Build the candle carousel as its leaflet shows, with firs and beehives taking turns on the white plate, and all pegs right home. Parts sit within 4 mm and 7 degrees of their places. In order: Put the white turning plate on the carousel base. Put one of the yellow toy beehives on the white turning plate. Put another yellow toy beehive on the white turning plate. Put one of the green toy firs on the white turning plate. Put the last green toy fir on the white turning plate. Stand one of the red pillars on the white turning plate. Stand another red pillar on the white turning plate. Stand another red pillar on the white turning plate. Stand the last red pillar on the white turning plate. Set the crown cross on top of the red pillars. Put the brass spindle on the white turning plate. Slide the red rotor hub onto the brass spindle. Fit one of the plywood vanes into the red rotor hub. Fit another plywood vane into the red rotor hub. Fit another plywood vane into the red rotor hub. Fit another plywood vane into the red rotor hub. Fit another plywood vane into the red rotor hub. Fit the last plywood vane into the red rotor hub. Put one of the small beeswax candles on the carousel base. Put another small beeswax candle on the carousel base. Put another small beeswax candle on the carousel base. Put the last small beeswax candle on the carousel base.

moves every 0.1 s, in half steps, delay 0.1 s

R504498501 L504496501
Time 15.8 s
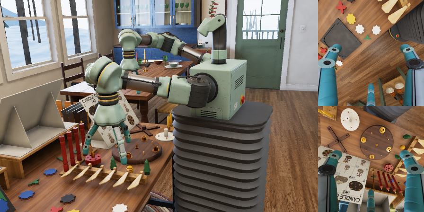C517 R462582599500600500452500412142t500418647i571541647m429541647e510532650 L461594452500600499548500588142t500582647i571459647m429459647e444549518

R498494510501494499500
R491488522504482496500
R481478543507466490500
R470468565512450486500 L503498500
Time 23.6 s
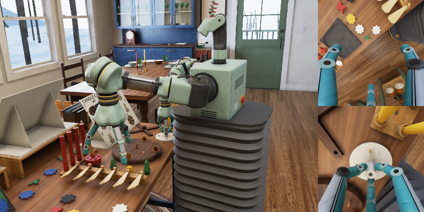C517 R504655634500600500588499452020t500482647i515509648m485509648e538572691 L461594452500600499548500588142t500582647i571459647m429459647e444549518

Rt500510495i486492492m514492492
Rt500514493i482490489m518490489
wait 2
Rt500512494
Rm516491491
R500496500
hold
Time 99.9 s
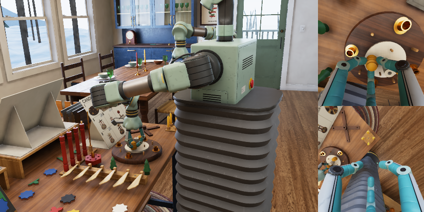C517 R527577653500600500600500491044t500470646i526515647m474515647e595528669 L464649577500600500450500587025t500523646i517491646m483490646e446568512

hold
hold
hold
Lt500492497i490506495m511507495
Lt500497499i496502498m505503498
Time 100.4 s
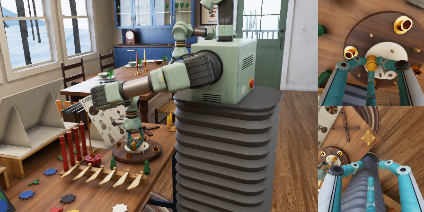C517 R527577653500600500600500491044t500470646i526515647m474515647e595528669 L463650577500600500452500588025t500523646i516490646m483491646e446569513

Lt500501500i501500500m499500500
Lt500502500i501499500m498499500
Lt500503500i502499500m497499500
Lt500504500i503498500m497498500
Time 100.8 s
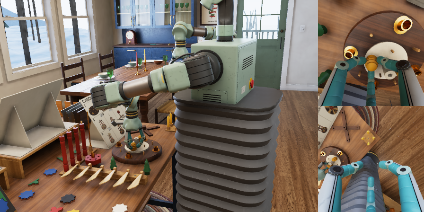C517 R527577653500600500600500491044t500470646i526515647m474515647e595528669 L463650577500600500452500588029t500525646i518489646m481489646e446569513

Lt500510500i511494500m490494500
Lt500508500m490494500
hold
Lt500502500i504498500
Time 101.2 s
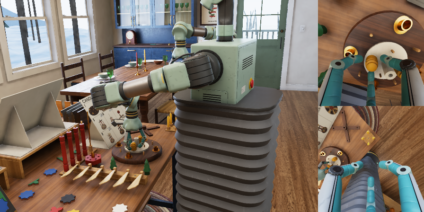C517 R527577653500600500600500491044t500470646i526515647m474515647e595528669 L463650577500600500452500588049t500534646i527484646m472484646e446569513

hold
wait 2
L500490497
L501480496
L501468496
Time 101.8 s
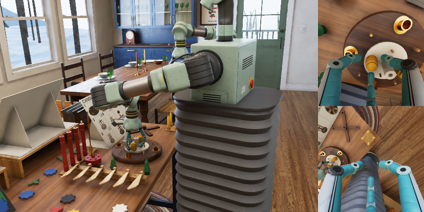C517 R527577653500600500600500491044t500470646i526515647m474515647e595528669 L463650577500600500452500588053t500535646i530483646m470483646e446569513

L501460496
L506450486500504500500
L513442471500508500500
L530450435500520500500
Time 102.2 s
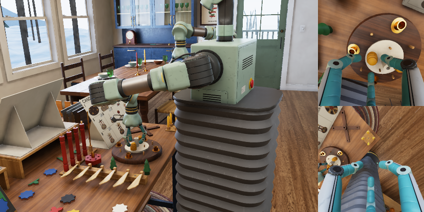C517 R527577653500600500600500491044t500470646i526515647m474515647e595528669 L464644576500600500453500588053t500535646i530483646m470483646e445565512

L541466402500530500500
L553482374500540500500
L558488364500544500500
L561490364499544499500
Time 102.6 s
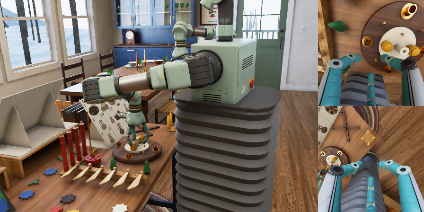C517 R527577653500600500600500491044t500470646i526515647m474515647e595528669 L470638562499600500468500595053t500535646i530483646m470483646e441560502

L558492370499542499500
L550498385499538499500
L541506405499532499500
L530518433499522499500
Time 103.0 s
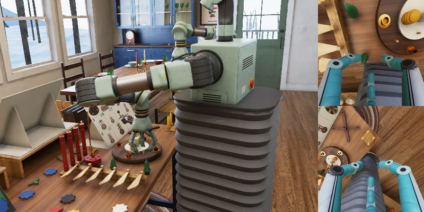C517 R527577653500600500600500491044t500470646i526515647m474515647e595528669 L478637541500600500491500600053t500535646i530483646m470483646e440558488

L519528459
L509524480
L503516492
hold
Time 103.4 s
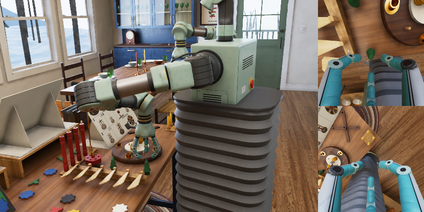C517 R527577653500600500600500491044t500470646i526515647m474515647e595528669 L481641535500600500498500600053t500535646i530483646m470483646e440560483

hold
hold
L501516496501500501500t500498500i499501500m502501500
L501536496t500496500i496502500m504502500
L501558496t500496500
